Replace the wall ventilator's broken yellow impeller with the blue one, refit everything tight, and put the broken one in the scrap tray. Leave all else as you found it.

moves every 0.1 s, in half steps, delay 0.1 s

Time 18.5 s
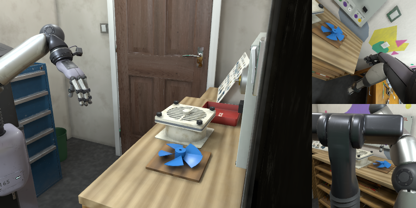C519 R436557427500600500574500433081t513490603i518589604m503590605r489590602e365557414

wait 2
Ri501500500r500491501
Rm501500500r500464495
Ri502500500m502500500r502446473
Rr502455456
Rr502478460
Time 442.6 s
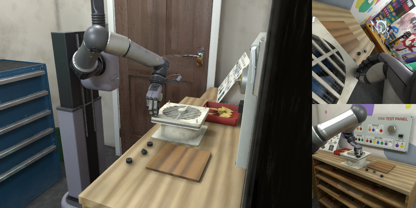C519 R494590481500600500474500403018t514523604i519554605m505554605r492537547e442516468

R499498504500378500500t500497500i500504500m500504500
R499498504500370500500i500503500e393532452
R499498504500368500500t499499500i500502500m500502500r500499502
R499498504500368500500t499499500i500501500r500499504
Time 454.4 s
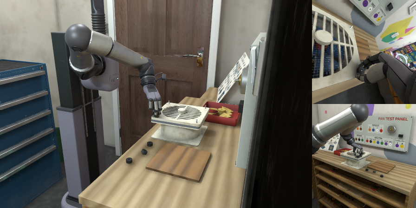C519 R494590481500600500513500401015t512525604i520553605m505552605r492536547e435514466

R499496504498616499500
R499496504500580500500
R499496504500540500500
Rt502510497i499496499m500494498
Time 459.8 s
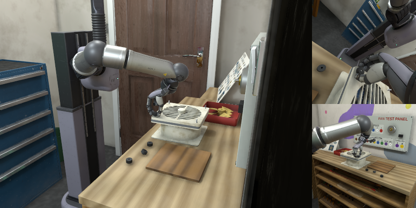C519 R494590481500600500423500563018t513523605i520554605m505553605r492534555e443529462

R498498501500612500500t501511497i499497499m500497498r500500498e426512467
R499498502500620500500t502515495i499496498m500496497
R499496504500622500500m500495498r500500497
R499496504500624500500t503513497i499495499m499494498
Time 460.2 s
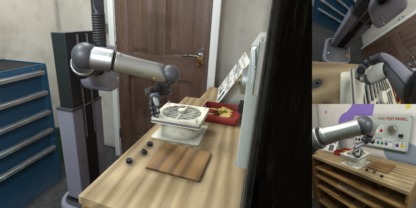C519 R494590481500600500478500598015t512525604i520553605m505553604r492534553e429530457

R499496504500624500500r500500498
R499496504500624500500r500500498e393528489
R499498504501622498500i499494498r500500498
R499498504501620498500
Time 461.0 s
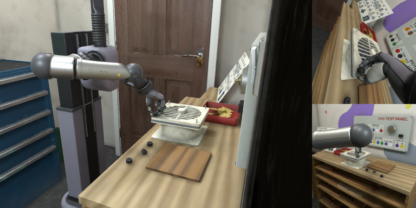C519 R494590481499600500595501531015t512526604i520553605m504553605r492534549e401538455

R501496502498612499500
R502496501498616499500
R502496499498620499500
R502496499498622499500r500501499
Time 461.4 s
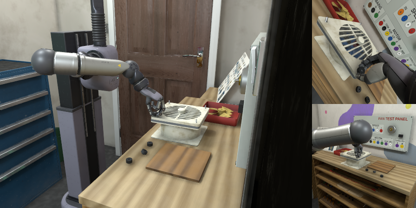C519 R494590482499600501593501463015t512526604i520553605m504553605r492535548e408528456

R502496499496624499500
R502496501496626499500e624434547
R502496501498626499500
R502496501498624499500
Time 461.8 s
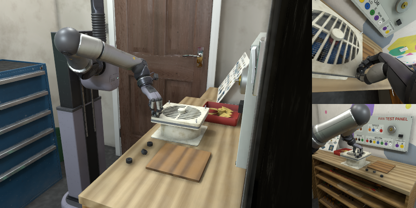C519 R494590482500600501541501409015t512525604i520553605m505552604r492536547e430515464

R500496500498624499500e594486543
R499496502498616499500
R499496504498582499500
hold
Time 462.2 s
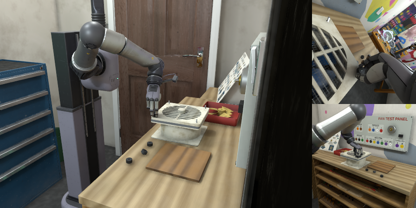C519 R494590481500600500469500405015t512525604i520553605m505552604r492536547e444513470

R499496502500512500500
hold
hold
R499496502500490500500t501509498i499496499m500496499
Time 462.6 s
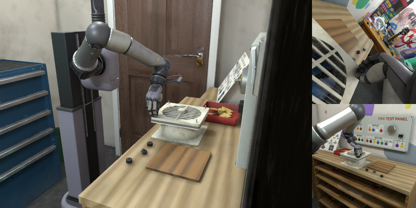C519 R494590481500600500459500409015t512525604i520553605m505552604r492536547e445514471

R499498502500474500500t500503499i500499499m500499499e486502492
R499498502500438500500t500499500i500501500m500501500
R499498502500402500500t500498500i500502500m500502500e436504468
R499496502500378500500t500497500i500503500m500503500
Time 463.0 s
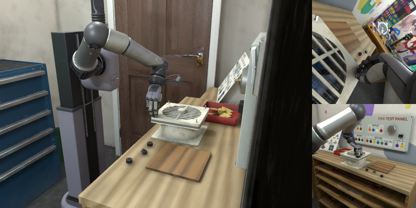C519 R494590481500600500482500402017t513524604i520554605m504554605r492536547e439514468

R499498504500368500500t499497500i500504500m500504500
R499498504500366500500t499497500i500503500m500503500e376550447
R499498504500366500500t500498500r500499502
R499498504500370500500i500501500m500501500r500499504
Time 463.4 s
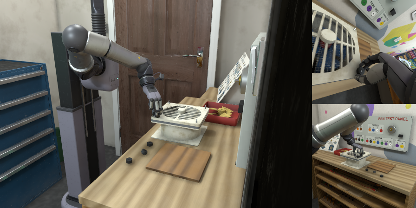C519 R494590481499600501558501419025t512520604i520558605m504557605r492536547e418521459

R499498504499372498500i500501500m501501500r500499504
R501500504499378498500r500499505
R501500502499382498500m501501500r500499505
R502498501498386499500
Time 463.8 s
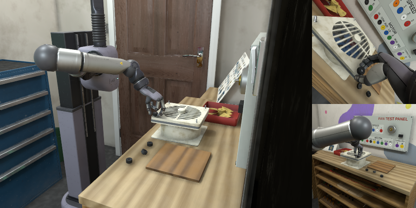C519 R494590482499600500599501483026t512520604i520558605m505558605r492534552e402536455

R502498499500386500500
R502498501500386500500e522496496
R502498501501382498500
R501498502501378498500
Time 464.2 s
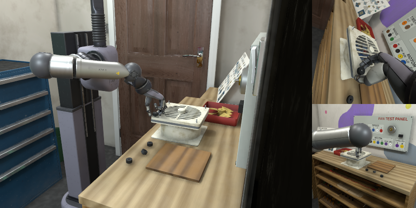C519 R494590481499600500586501551026t512520604i520559605m506559605r492534555e405536455

R501498502501372498500
R503498505502366499500
R502498507502364499500e613480513
R502498507502364499500
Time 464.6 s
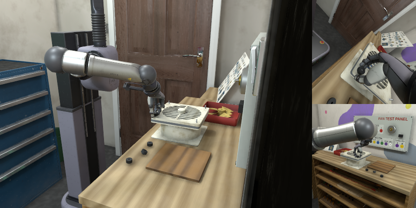C519 R494590481499600499524501597026t512520604i520559605m506559605r492534555e422531456

R501498504502366501500
R499498502500366500500
R499498502500368500500
R499498502500400500500
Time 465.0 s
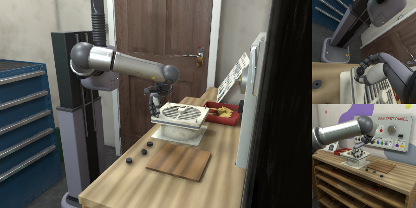C519 R494590481500600500444500583026t512520604i520559605m506559605r492534555e440529461

R499498504499444502500
hold
R498498501500496500500
hold
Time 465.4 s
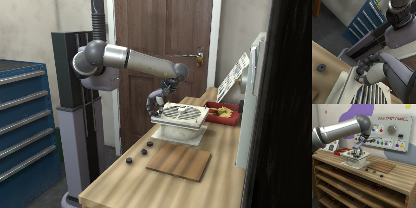C519 R494590481500600500419500559026t512520604i520559605m506559605r492534555e445528463

Rt500502500m500499500
R501498502500502500500t500505500i500496500m500496500
hold
R499500502500504500500t500505500m500496500
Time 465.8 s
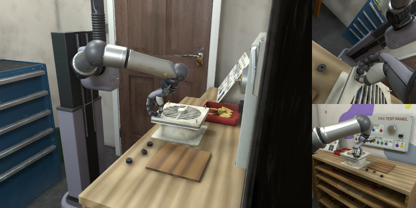C519 R494590481500600500419500559022t513522604i520557605m506557605r492534555e445528463

R499500502500506500500t500499500i500496500m500496500
R497500503498534499500i500496500m500496500e479510486
R499500504498574499500m500501500
R498500501500606500500t501506499i499500500m500499500
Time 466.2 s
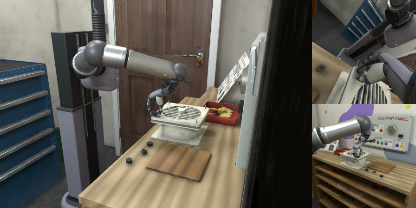C519 R494590482500600500427500569018t512522605i520553605m506553605r492534555e441529461

R500498500500620500500t501512497i499498499m499497498r500500498
R499498502500624500500
R501498504500624500500i500496499m500495498r500500497
R499496504501624498500
